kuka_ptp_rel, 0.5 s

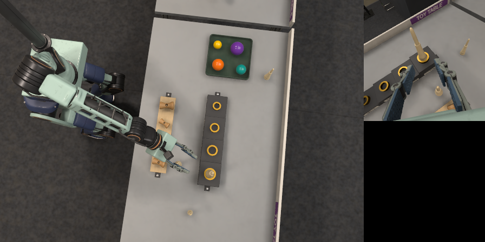R joints 54 24 31 107 -41 8 -151, 618 -300 187, 67 -27 -69, -37 -93 1, 51. Torso joints 290. Base. Camera 609 -371 1499, -3 17 -98, 99 13 0

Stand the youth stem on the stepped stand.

PTP_REL {A1 -10.12, A2 -9.94, A3 -15.90, A4 15.19, A5 -1.08, A6 -9.15, A7 8.31}
